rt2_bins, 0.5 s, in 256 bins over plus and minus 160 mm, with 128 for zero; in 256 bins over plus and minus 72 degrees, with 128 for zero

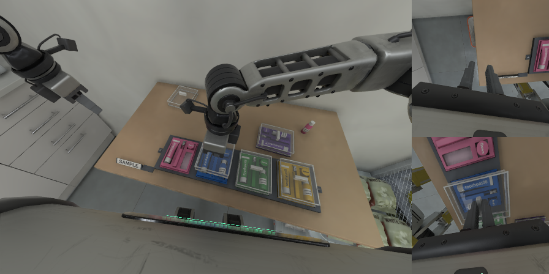R 301 0 78, 0 0 -100, 99 -16 0, 8. L 368 378 138, 16 -7 -98, -42 -91 0, 24. Base. Head 7 56. Camera 110 8 430, 55 7 -83, 12 -99 0

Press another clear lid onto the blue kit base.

0 123 127 120 128 127 130 240 128 128 128 128 128 128 200 128 128 128 128 128
